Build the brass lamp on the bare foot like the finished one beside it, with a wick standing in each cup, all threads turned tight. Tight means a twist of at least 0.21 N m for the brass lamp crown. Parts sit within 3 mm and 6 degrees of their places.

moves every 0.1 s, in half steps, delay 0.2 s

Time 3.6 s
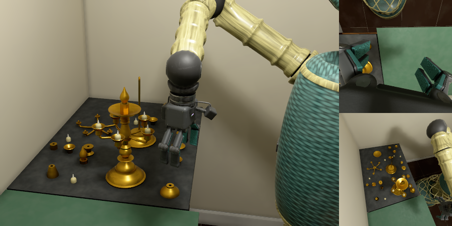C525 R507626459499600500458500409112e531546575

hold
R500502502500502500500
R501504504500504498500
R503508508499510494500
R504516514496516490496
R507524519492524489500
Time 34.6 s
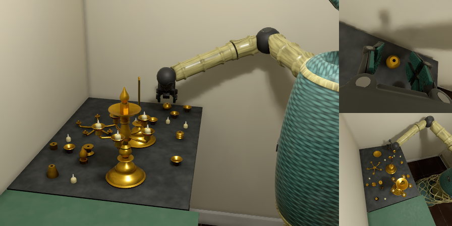C525 R498677681503570572600500496063e608598658

R502532512
R501526506
R502518502
R500510502
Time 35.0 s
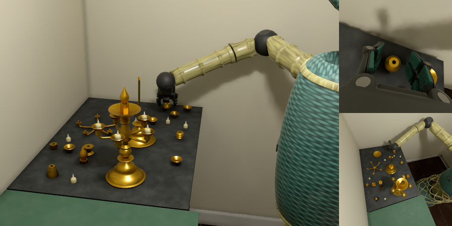C525 R499684684504570571600500494063e607600658

hold
R500500500
R500498498500500500468
hold
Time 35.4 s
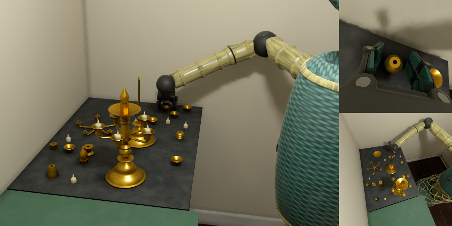C525 R499687684504570571600500494063e606601658

hold
hold
hold
hold
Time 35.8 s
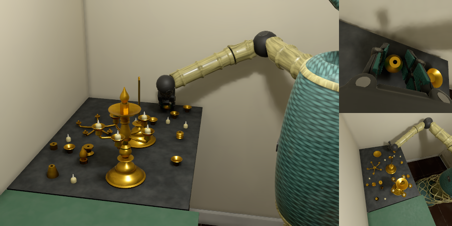C525 R499687684504570571600500494042e606601658

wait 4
R500492498
R499486496
R496474488500498500500
R493462479500494500500
R488448465500490500500e508486501
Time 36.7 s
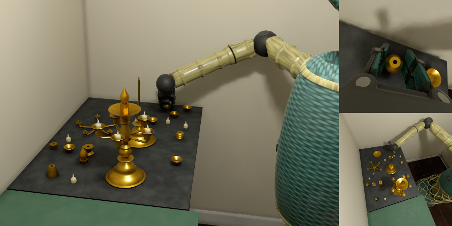C525 R498684683504570571600500495042e607600658

R483436454500488500500
R478426441500482500500
R474418427500476500500
R473414417500470500500
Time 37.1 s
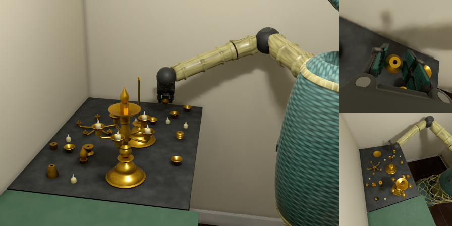C525 R495671674496570571600500505042e609595658

R469414408500464500500
R470416403500460500500
R472416399500456500500e514472498
R476418399500452500500
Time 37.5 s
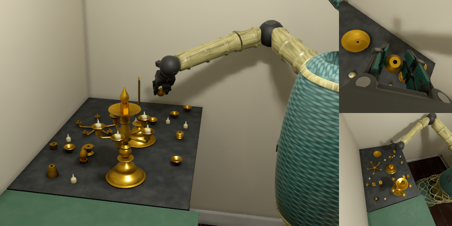C525 R489653654478570568595500531042e611587657

R477420396500450500500
R479422394500448500500
R481422394498446500500
R483422395498444500500
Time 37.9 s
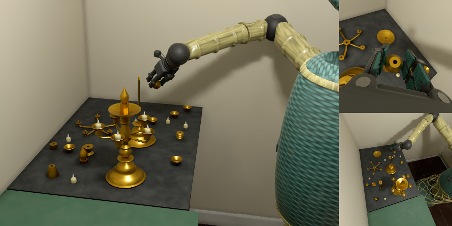C525 R484636632455570556577499563042e614580657

R488424397498444500500
R489434407498448500500e516488499
R491442416500454502500
R493454432500462502500
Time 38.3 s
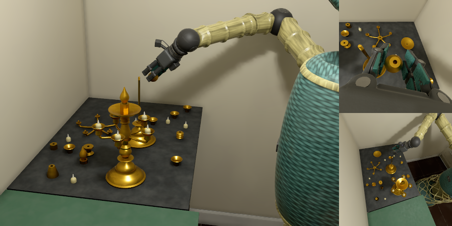C525 R482620610437570533546500589042e618575656

R494464448498470500500
R497474466498480500500
R497486480500488500500
R498494490
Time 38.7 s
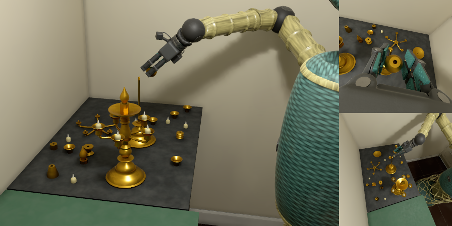C525 R481612598431570518525500597042e619573656

hold
hold
hold
R494498501
R486498502
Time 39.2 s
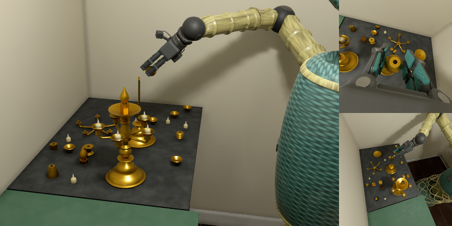C525 R480612597430570517523500597042e619573656

R474500504
R464500506
R461502508
R463504508
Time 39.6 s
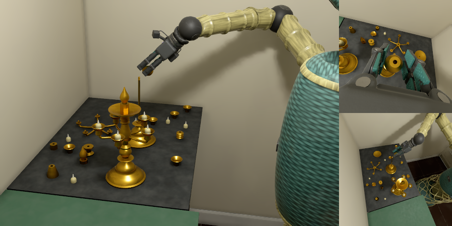C525 R475612598430570517523500597042e615572655

R472504504
R484504503
R492506501
R498508498
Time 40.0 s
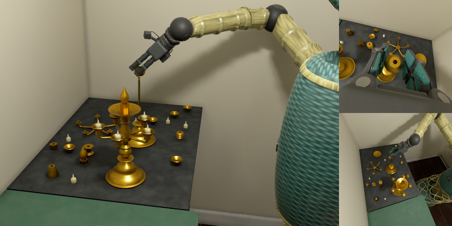C525 R469613600430570517523500597042e610572654

R500510498
R502508498
R502506498
R502504498
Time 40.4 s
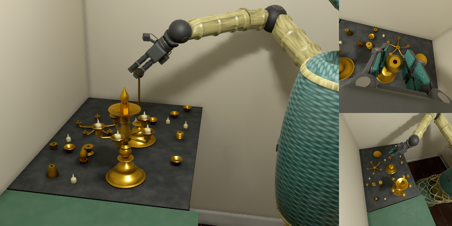C525 R468616600430570517523500597042e610573654

hold
R500498500
hold
hold
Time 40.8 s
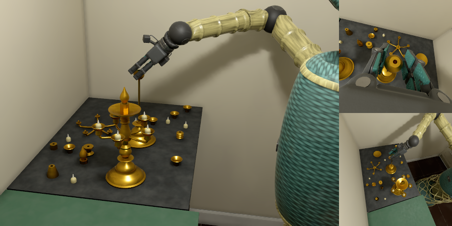C525 R468617600430570517523500597042e610573654

R500502498
R502508498
R502520498
R500530498e497520505
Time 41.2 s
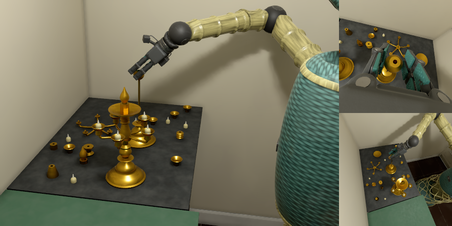C525 R468618600430570517523500597042e610573654

R500540498
R502552498
R502562498
R502570498
